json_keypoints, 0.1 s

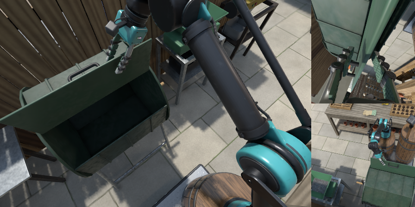R 102 686 1291, -50 18 -85, 0 -98 -21, 44. Camera -14 295 1693, 28 39 -88, 79 -61 -2
{"arm": {"points": [162.1, 664.1, 1392.4, 102.3, 717.6, 1297.5, 102.5, 654.6, 1283.7]}}

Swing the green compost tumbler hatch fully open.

{"arm": {"points": [183.3, 638.9, 1423.6, 123.6, 708.9, 1338.8, 123.2, 641.9, 1313.9]}}
